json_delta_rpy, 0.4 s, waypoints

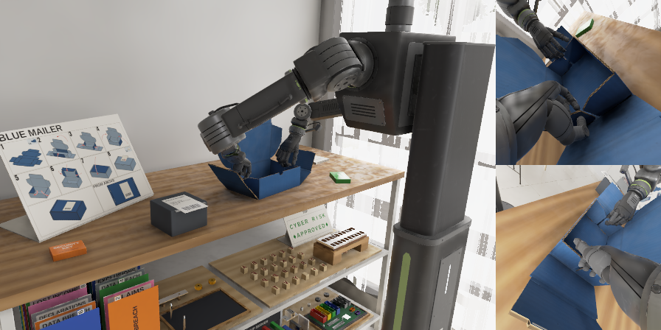R 518 -147 61, 1 -21 -98, -5 98 -21, 0, tips 54 81 67, 20 66 88, 4 71 93, -11 66 89, -26 58 77. L 512 115 41, 7 2 -100, -21 98 1, 6, tips 14 -25 91, 15 -51 91, 6 -37 55, -9 -34 50, -18 -34 45. Base. Camera -535 965 487, 74 -62 -27, -64 -77 2

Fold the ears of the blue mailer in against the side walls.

{"right": {"position": {"x": -1.5, "y": -1.3, "z": -10.0}, "rotation": {"roll": -1.6, "pitch": 0.1, "yaw": 0.2}, "thumb": {"thumb_x": 0.5, "thumb_y": 0.5, "thumb_z": -1.6}, "index": {"index_x": 1.0, "index_y": 7.3, "index_z": 3.6}, "middle": {"middle_x": -0.9, "middle_y": 0.6, "middle_z": -0.5}, "ring": {"ring_x": -2.0, "ring_y": 2.5, "ring_z": 1.0}, "little": {"little_x": 0.0, "little_y": -0.1, "little_z": 0.0}}, "left": {"position": {"x": -11.0, "y": 5.7, "z": 72.7}, "rotation": {"roll": -4.3, "pitch": 0.2, "yaw": 5.3}, "grip": 0.23, "thumb": {"thumb_x": -0.6, "thumb_y": 9.8, "thumb_z": 0.3}, "index": {"index_x": -1.5, "index_y": -11.5, "index_z": 0.0}, "middle": {"middle_x": -0.2, "middle_y": 0.3, "middle_z": 7.8}, "ring": {"ring_x": 0.0, "ring_y": 0.5, "ring_z": 6.6}, "little": {"little_x": 0.9, "little_y": 0.5, "little_z": 3.5}}}
